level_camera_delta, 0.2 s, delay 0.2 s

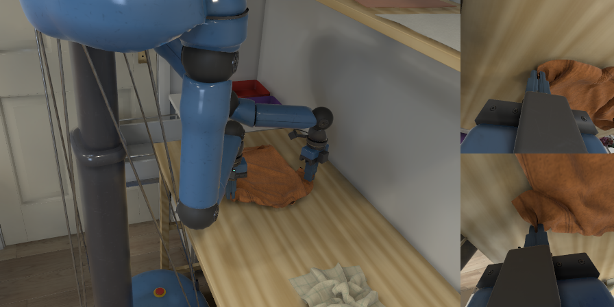R 62 855 1146, 6 100 1, 98 -6 21, 4. L 337 855 1272, -1 100 -1, -70 -1 -71, 4. Base. Camera 1665, 4 52 85, 100 -7 0

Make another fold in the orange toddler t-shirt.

R492490495500510501496 L517490509504495496496 B500500500
